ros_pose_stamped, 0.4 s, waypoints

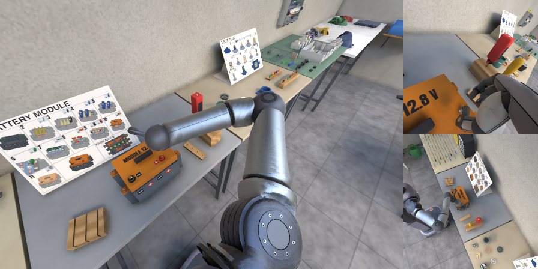R 467 -250 154, 33 16 -93, 26 -96 -8, 9, tips 15 24 90, 15 55 92, 5 36 62, -8 34 55. Base. Head -48 49. Camera 103 -61 644, 44 -49 -75, -75 -66 0
pose: {position: {x: 0.4668, y: -0.2499, z: 0.1543}, orientation: {x: -0.974, y: -0.123, z: -0.178, w: 0.061}}
gripper: {position: 0.0086}
thumb: {thumb_x: 0.0149, thumb_y: 0.0243, thumb_z: 0.0904}
index: {index_x: 0.0146, index_y: 0.0546, index_z: 0.0918}
middle: {middle_x: 0.0051, middle_y: 0.0364, middle_z: 0.0618}
ring: {ring_x: -0.0082, ring_y: 0.0339, ring_z: 0.0551}
base: {forward: 0.0000, left: 0.0000, turn_left: 0.000}
head: {pan: -0.844, tilt: 0.847}

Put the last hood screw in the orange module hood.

pose: {position: {x: 0.4673, y: -0.2543, z: 0.1565}, orientation: {x: -0.895, y: -0.325, z: -0.217, w: 0.213}}
gripper: {position: 0.0092}
thumb: {thumb_x: 0.0148, thumb_y: 0.0240, thumb_z: 0.0903}
index: {index_x: 0.0145, index_y: 0.0543, index_z: 0.0920}
middle: {middle_x: 0.0047, middle_y: 0.0368, middle_z: 0.0613}
ring: {ring_x: -0.0081, ring_y: 0.0336, ring_z: 0.0544}
base: {forward: 0.0005, left: 0.0003, turn_left: 0.000}
head: {pan: -0.842, tilt: 0.845}
